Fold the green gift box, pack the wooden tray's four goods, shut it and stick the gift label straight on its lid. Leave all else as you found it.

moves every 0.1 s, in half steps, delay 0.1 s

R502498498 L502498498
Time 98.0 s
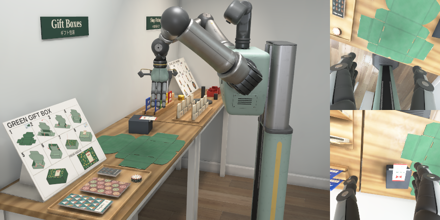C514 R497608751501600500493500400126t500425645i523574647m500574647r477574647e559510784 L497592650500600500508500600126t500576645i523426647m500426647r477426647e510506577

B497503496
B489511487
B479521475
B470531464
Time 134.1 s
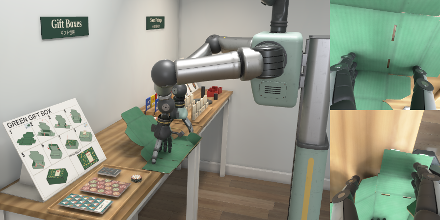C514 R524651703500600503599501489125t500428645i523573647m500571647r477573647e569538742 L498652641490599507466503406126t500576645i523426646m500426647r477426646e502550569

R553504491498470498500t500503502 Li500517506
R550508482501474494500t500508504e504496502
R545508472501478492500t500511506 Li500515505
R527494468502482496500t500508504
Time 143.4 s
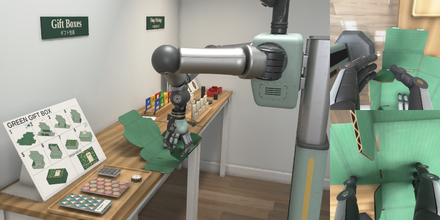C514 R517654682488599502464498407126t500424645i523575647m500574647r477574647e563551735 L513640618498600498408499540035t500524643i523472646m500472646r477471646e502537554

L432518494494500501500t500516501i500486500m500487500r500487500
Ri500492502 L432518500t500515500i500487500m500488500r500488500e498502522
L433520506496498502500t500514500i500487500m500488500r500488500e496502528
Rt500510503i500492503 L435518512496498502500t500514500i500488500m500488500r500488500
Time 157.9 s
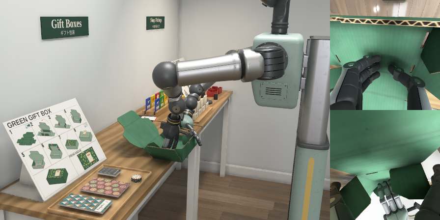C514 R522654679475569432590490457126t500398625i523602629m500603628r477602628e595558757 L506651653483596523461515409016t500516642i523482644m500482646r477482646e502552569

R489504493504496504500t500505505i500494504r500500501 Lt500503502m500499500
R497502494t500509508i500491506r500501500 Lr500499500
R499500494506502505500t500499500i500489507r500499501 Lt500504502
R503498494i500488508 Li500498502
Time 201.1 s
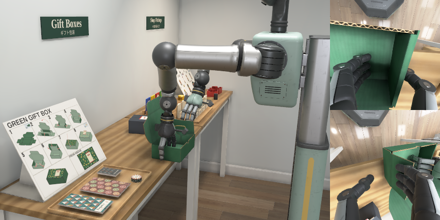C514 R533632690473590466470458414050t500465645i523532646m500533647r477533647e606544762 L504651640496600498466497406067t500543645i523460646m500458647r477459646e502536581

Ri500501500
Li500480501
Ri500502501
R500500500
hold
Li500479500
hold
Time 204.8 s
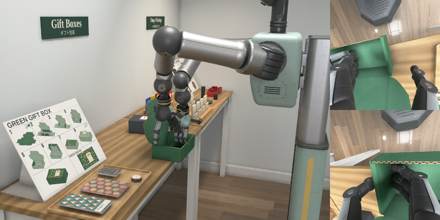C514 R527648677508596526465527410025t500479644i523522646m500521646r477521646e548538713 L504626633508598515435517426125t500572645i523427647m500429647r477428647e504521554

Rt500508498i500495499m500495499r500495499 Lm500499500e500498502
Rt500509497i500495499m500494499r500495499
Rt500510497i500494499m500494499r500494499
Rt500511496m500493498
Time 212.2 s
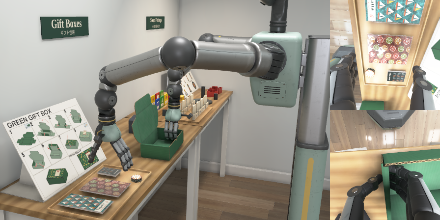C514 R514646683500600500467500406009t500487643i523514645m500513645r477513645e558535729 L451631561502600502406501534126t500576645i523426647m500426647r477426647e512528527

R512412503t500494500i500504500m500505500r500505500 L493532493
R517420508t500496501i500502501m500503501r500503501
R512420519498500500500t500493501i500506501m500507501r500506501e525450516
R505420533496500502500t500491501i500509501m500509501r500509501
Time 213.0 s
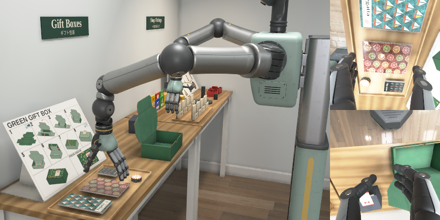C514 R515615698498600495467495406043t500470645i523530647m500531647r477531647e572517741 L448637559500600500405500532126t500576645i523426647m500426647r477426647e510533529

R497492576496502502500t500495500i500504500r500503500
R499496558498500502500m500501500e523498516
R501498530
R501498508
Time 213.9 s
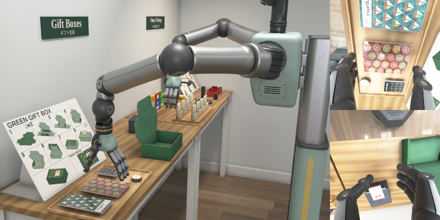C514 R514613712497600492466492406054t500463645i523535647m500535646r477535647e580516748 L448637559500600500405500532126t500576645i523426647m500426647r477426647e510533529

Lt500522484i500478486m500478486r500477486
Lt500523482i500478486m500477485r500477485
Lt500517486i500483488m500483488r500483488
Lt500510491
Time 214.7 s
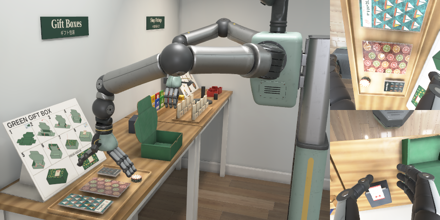C514 R514613712497600492466492406054t500463645i523535647m500535646r477535647e580516748 L449637559500600500405500532126t500602625i523398629m500398629r477398629e510533529

L499554506t500491508i500510506m500510506r500510506
L500552504500498502500t500494505i500511506m500505503r500511506
L500542502t500494505i500504502m500505503r500504502
L502530500t500494505i500504502m500505503r500504502
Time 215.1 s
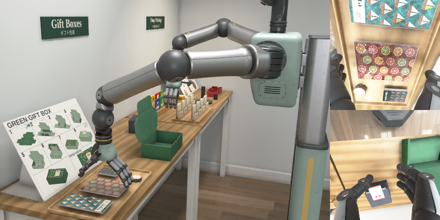C514 R514613712497600492466492406054t500463645i523535647m500535646r477535647e580516748 L448648560500600500405500531126t500596631i523407635m500406634r477407635e508539532

L502514500t500491507i500505504m500509506r500506505
Lt500489507i500509506m500511507r500509506
L502498502t500488508i500511508m500511508r500511508
Lt500495504i500506504m500505504r500506504
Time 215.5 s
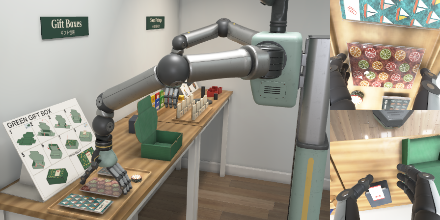C514 R514613712497600492466492406054t500463645i523535647m500535646r477535647e580516748 L448652560500600500405500531126t500588637i523413638m500414639r477413639e508542534

Lt500497502i500505503m500505503r500505503
Li500501501m500502501r500502501
Lt500495502i500502501m500503501r500503501
Lt500491504i500504502m500504502r500504502
Lm500505502r500505502
Lt500491504i500505502m500506503r500506503
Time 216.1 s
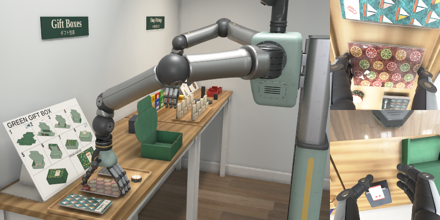C514 R514613712497600492466492406054t500463645i523535647m500535646r477535647e580516748 L448652560500600500405500531126t500583640i523419642m500418643r477418642e508542534

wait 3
L502498500
L502494500
L502488500
L502478500
L504468500
L504458500
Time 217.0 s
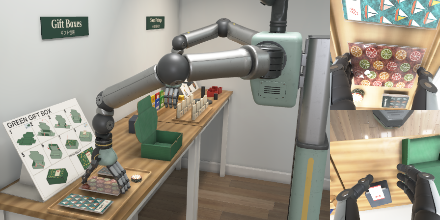C514 R514613712497600492466492406054t500463645i523535647m500535646r477535647e580516748 L448650560500600500405500531126t500583640i523419643m500419643r477419643e508540533

L506452503500494500500
L517448514500470500500
L534444529500446500500
L550456543500434498500
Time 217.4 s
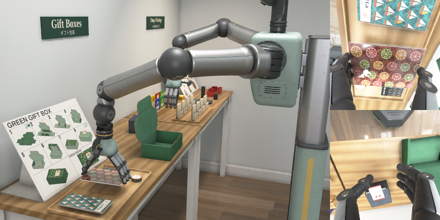C514 R514613712497600492466492406054t500463645i523535647m500535646r477535647e580516748 L449640561499600500402499522126t500583640i523419643m500419643r477419643e510536529

L560470552500432498500e507492487
L563484554500430500500
L563490554500430500500
L563494556500430498500
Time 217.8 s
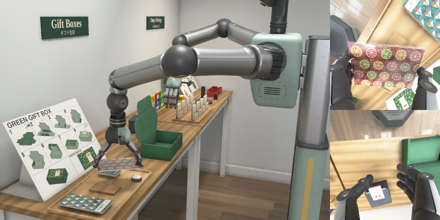C514 R514613712497600492466492406054t500463645i523535647m500535646r477535647e580517748 L461633571499600500404499472126t500583640i523419643m500419643r477419643e513534525

L563498558500430498500e493498511
L563500558500430500500e490490519
L559498562500430500500e486496525
L555496563500432498500e483496531
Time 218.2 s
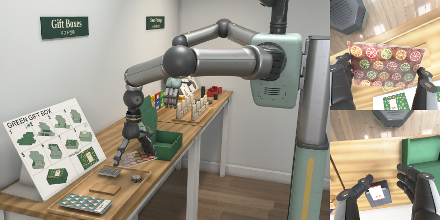C514 R514613712497600492466492406054t500463645i523535647m500535646r477535647e580517747 L474633584499600500431499427126t500583640i523419643m500419643r477419643e512534526

R502500500 L552500567500436498500e480492540
L546500566500458500500e480500544
L542494572500480500500e477496550
L538498572
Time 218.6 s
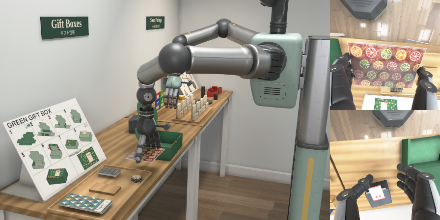C514 R514613713497600492466492406054t500463645i523535647m500535646r477535647e580517748 L485633598500600500468500405126t500583640i523419643m500419643r477419643e508533534

L535500575
L529498577502500500500e482490571
L525498577e485480581
L521496576t500490505m500504502r500504502
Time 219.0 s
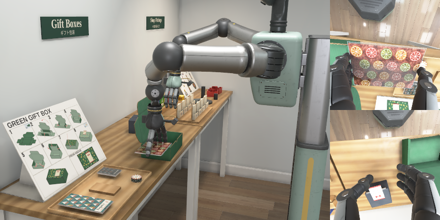C514 R514614713497600492466492406054t500463645i523535647m500535646r477535647e580516748 L492633614500600500471500404126t500583640i523419643m500419643r477419643e504532547

L519498578500500500500
L517498578
L517498580
L517498578
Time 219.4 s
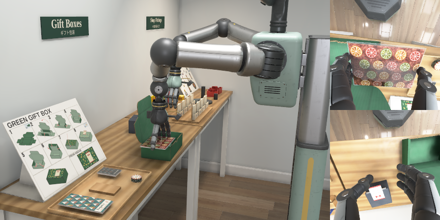C514 R514613713497600492466492406054t500463645i523535647m500535646r477535647e580516748 L497633632500600500471500404126t500583641i523419642m500418643r477418642e502532564

L517498578e505504579
L517498580502500502500e511502583
L517498578e515492582
L514498564e516488570
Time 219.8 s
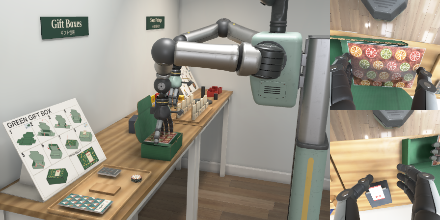C514 R514613713497600492466492406054t500463645i523535647m500535646r477535647e580516748 L501633650500600500471500404126t500583641i523418642m500418643r477418642e503533581

L510496545e515488554
L506498521e508500527
L504498504e503502510
L500498498e500502502
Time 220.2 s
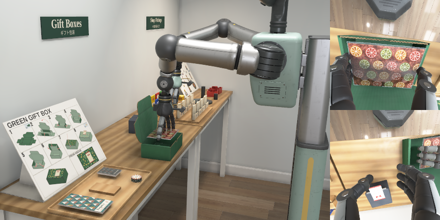C514 R514614713497600492466492406054t500463645i523535647m500535646r477535647e580517748 L503633660500600500471500404126t500583641i523418642m500418643r477418642e505530592

hold
hold
hold
hold
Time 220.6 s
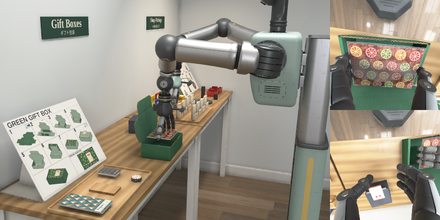C514 R514613713497600492466492406054t500463645i523535647m500535646r477535647e580516748 L503633660500600500471500404126t500583641i523418642m500418643r477418642e505530592

L500498496
L501496494
hold
hold
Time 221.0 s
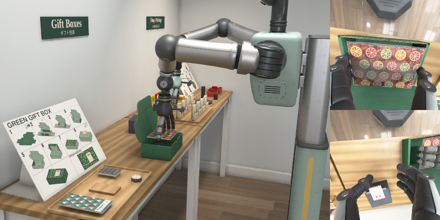C514 R514613713497600492466492406054t500463645i523535647m500535646r477535647e580516748 L503633660500600500471500404126t500583641i523418642m500418643r477418642e505530592

hold
L496518498
L492538499
L494548499
L496546500
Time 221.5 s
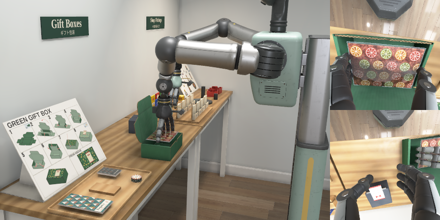C514 R514613713497600492466492406054t500463645i523535647m500535646r477535647e580516748 L502637660500600500471500404126t500583641i523418642m500418643r477418642e505533593

L496546500
L498544498
L500536496
L500528498
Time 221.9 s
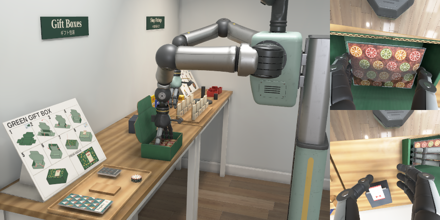C514 R514613713497600492466492406054t500463645i523535647m500535646r477535647e580516748 L501647661500600500471500404126t500583641i523418642m500418643r477418642e506540595

L502520498
L502514496t500493503i500504502m500504502r500504502
Lt500498501i500501501m500501501r500501501
Lt500501500i500499500m500499500r500499500
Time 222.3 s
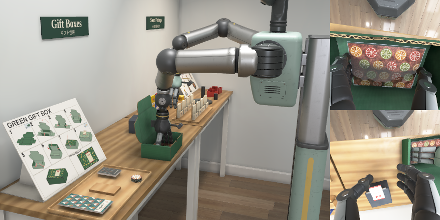C514 R514613713497600492466492406054t500463645i523535647m500535646r477535647e580516748 L501652661500600500471500404126t500583641i523418642m500418643r477418642e506543596

L500498498i500499499m500499499r500499499
Lt500501499
Lt500501499i500499499m500499499r500499499
Lt500504497i500496497m500496497r500496497
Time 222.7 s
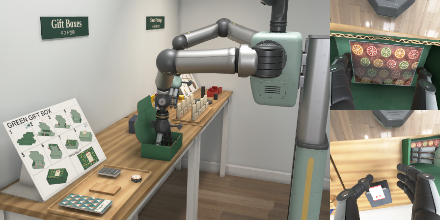C514 R514613713497600492466492406054t500463645i523535647m500535646r477535647e580516748 L501653661500600500471500404126t500584640i523417642m500417642r477417642e506544596

hold
hold
Lr500499499
L502496498
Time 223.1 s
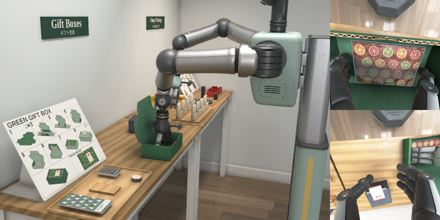C514 R514613713497600492466492406054t500463645i523535647m500535646r477535647e580516748 L501653661500600500471500404126t500587638i523414639m500414639r477414639e506544596

L502484498
L502470498e498478504
L502448498
L502428498m500501500
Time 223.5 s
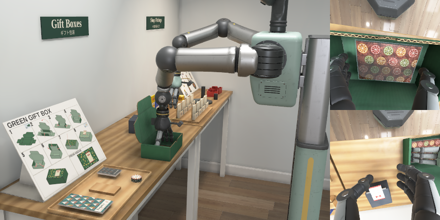C514 R514614713497600492466492406054t500463645i523535647m500535646r477535647e580516748 L501648661500600500471500404126t500587638i523414639m500413639r477414639e506541595

L506418497
L509424487498500500500t500497502i500502501m500503502r500502501
L495452447t500494504i500505504m500506504r500506504
L476482406t500490506i500509506m500509506r500509506e483480416
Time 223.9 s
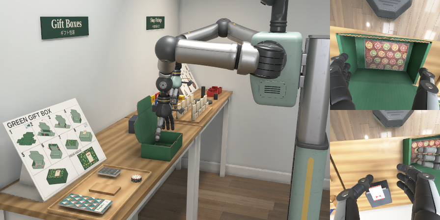C514 R514613713497600492466492406054t500463645i523535647m500535646r477535647e580516748 L502632659499600500470500404126t500586638i523414639m500415640r477414639e505531592

L466498385500500498500t500489506i500511507m500511506r500511507e485486400
L464500382t500488504i500512505m500512504r500512505e491490399
L466500385t500490502i500512502m500512502r500512502
L468500387i500512501m500510501r500512501
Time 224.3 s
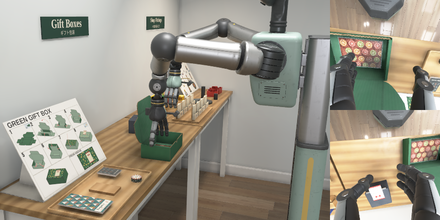C514 R514613713497600492466492406054t500463645i523535647m500535646r477535647e580516748 L494632635500600500471500404126t500574645i523427646m500428646r477427646e502527571

L464498388t500499500i500510500m500509500r500510500
L460498388i500510500m500510500r500510500e514496411
L458498390t500498500i500510500m500511500r500510500e519492417
L455500394500502500500t500493500i500504500m500504500r500504500e520498430
